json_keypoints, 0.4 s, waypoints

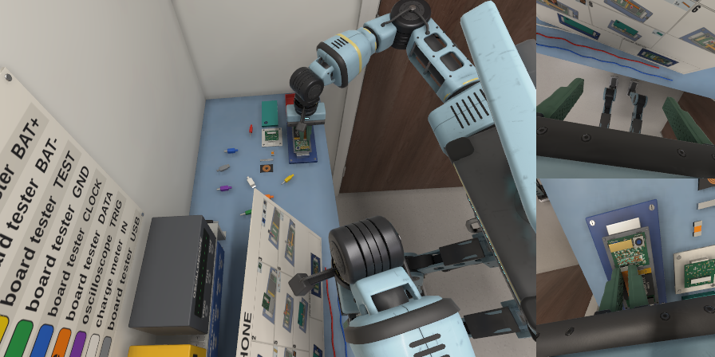R 467 -442 45, 0 0 -100, 100 -4 0, 9. L 461 77 217, 0 0 -100, 0 -100 0, 110. Base. Camera 555 204 796, 5 -55 -83, -99 5 -9
{"right": {"points": [466.9, -441.2, 164.6, 452.9, -440.9, 44.6, 481.9, -442.1, 44.7]}, "left": {"points": [460.7, 77.2, 336.6, 460.8, 12.2, 216.6, 460.7, 142.2, 216.7]}, "base": [0.0, 0.0, 0.000]}

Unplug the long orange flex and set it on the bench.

{"right": {"points": [480.6, -437.6, 181.5, 471.0, -437.6, 61.5, 491.3, -438.4, 61.6]}, "left": {"points": [460.4, 77.3, 336.7, 460.5, 12.3, 216.7, 460.5, 142.3, 216.7]}}
